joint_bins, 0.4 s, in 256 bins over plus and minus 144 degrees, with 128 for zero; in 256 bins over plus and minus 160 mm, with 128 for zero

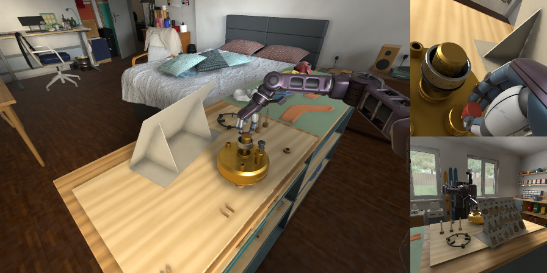R joints 65 90 -67 86 119 -62 -36, 422 -438 149, -8 15 -99, 88 47 0, 13, tips 12 27 104, 19 53 105, 5 52 105, -9 36 47, -18 35 42. Torso joints 682. Base. Camera 418 204 573, 20 -79 -58, -97 -24 -1

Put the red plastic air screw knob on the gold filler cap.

128 128 128 129 127 130 128 0 128 128 128 128 128 128 128 128 128 128 128 128 128 128 128 128 128 128 128
